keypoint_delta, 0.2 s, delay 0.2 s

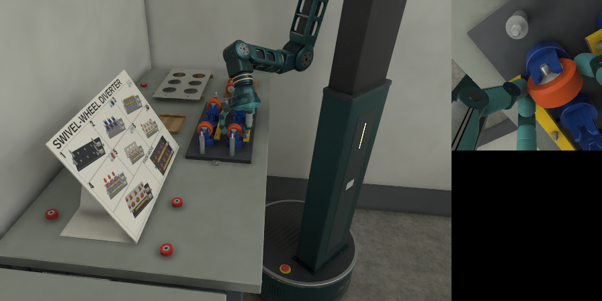R 59 561 971, 0 100 1, -35 -1 94, 33, tips 0 -6 152, 51 29 153, -8 5 153. Base. Camera 632, 0 55 84, 100 -1 0

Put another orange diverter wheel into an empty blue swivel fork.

R500500500505501489496500511t500495499i509506499m497501500 B500500500
